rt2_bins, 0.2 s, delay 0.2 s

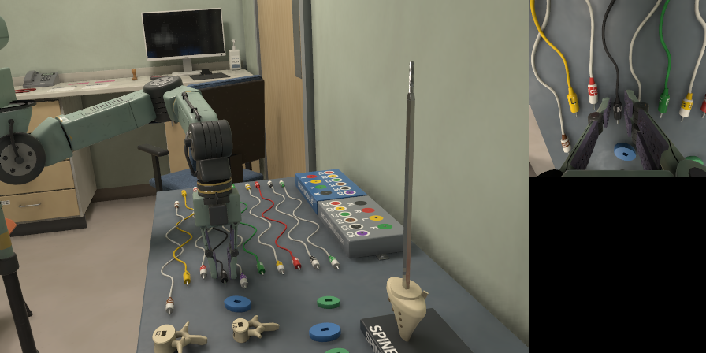R 635 -229 779, 0 -7 -100, 100 0 0, 21. Base. Camera 608 -1082 1221, 13 94 -30, 99 -16 -6

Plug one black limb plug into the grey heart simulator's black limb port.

0 128 128 128 127 128 128 210 128 128 128
